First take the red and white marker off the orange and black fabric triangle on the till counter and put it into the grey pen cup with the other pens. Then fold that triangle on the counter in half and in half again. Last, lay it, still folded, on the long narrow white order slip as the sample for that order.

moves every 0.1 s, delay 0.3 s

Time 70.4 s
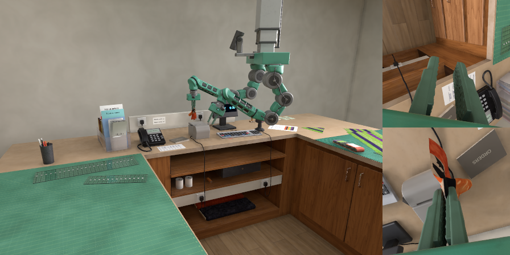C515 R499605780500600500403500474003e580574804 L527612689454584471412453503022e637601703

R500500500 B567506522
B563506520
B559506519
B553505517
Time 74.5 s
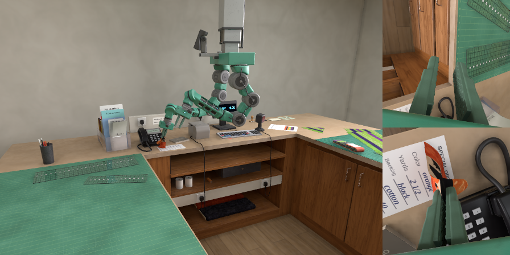C515 R444654735467593486414464464003e545607798 L474612664459584464412453490022e584601695

R519520508494500513500
R521523509495500511500
R522522509496499509500
R523520510
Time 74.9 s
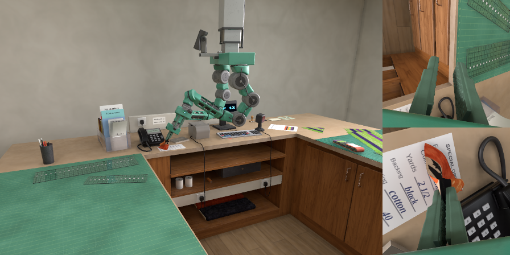C515 R451661738447581477425442469003e563612809 L475612664459584464412453490022e584601695

R521516510499500502500
R513509506
hold
hold
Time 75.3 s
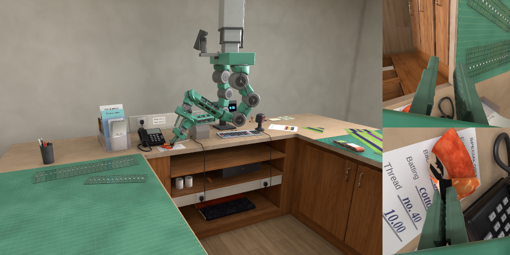C515 R460669742439575474431434471003e573612817 L475612664459584464412453490022e584601695

hold
hold
R499497499500500500528
R497494499
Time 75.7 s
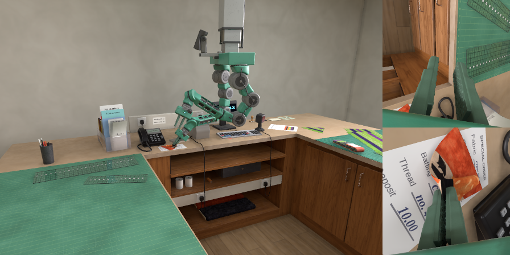C515 R462671743439574474431433471003e575612818 L474612664459584464412453490022e584601695

R496491498
R496492499
R497495499
R500496500
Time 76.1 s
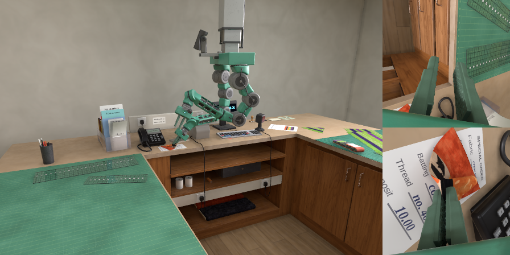C515 R461669742439574474431433471008e574612818 L475612664459584464412453490022e584601695

R510490504
R520481508501500500504
R524473510501500499500
R521466509501500497508
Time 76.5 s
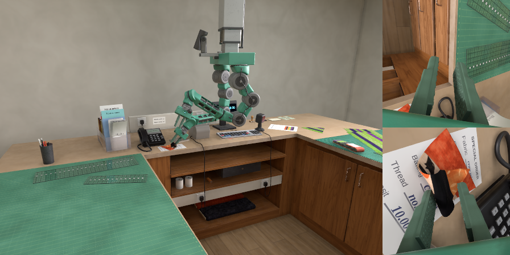C515 R462666743439574474431433471032e575612818 L474612664459584464412453490022e584601695

R517456507502500495500
R514449506503500493512
R512446505504500491500
R512446506504500491512
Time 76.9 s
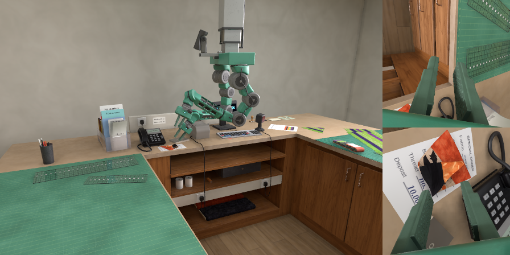C515 R471652747441577475429436470044e580609823 L475612664459584464412453490022e584601695

R513445505504500491500
R513450505504500492500
R508466503502500495500
R503487501
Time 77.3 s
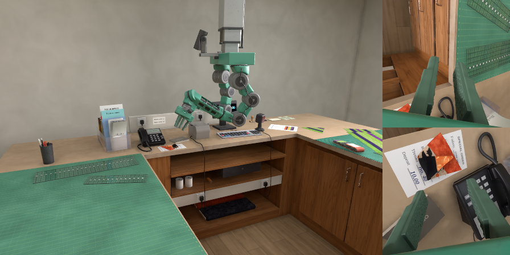C515 R476630749451585479422447467060e576607820 L475612664459584464412453490022e584601695

hold
hold
hold
hold
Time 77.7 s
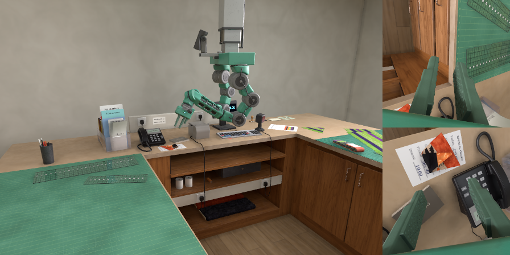C515 R479621750455587481420451466060e573606817 L475612664459584464412453490022e584601695

hold
hold
hold
hold
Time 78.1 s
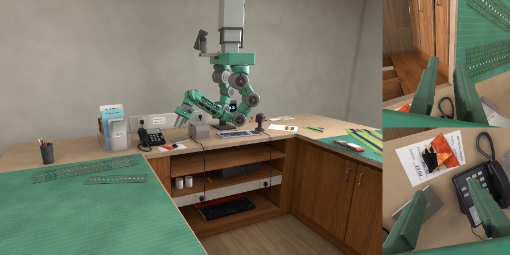C515 R478621750455587481420451466060e573606817 L475612664459584464412453490022e584601695

hold
hold
hold
hold
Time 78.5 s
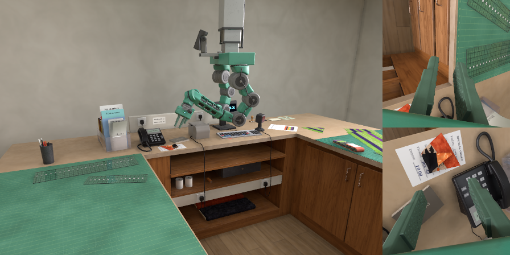C515 R478621750455587481420451466060e573606817 L475612664459584464412453490022e584601695

done
